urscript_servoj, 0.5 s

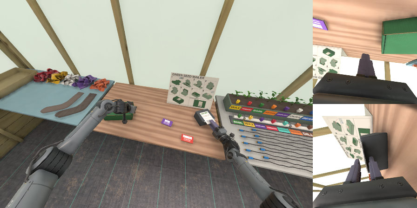R joints 39 35 -63 37 20 29 -23, 728 -397 77, 94 33 -10, -10 -3 -99, 26. L joints 60 28 -53 62 -49 -32 75, 753 201 178, 61 -18 -77, 28 96 0, 0. Torso joints 449. Base. Camera 239 5 801, 68 4 -74, 6 -100 0
servoj([0.6779, 0.6159, -1.0956, 0.6499, 0.3454, 0.5117, -0.4062]) # right
rq_move(185) # right
servoj([1.0522, 0.4884, -0.9295, 1.0900, -0.8547, -0.5524, 1.3120]) # left
rq_move(255) # left
set_torso([0.449])
set_base([0.000, 0.000, 0.0000])

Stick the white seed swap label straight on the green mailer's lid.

servoj([0.6762, 0.6180, -1.0954, 0.6520, 0.3465, 0.5128, -0.4051]) # right
rq_move(255) # right
